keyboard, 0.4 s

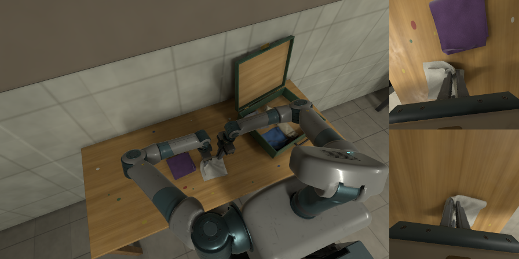R 102 1128 529, -21 97 -11, 34 -3 -94, 10. L 18 1131 502, 6 100 -2, -34 4 94, 13. Base. Camera 1168, -3 84 54, 100 4 0

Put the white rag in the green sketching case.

R> f1 x2 L> a2 f1 w7 k1 j1 z14
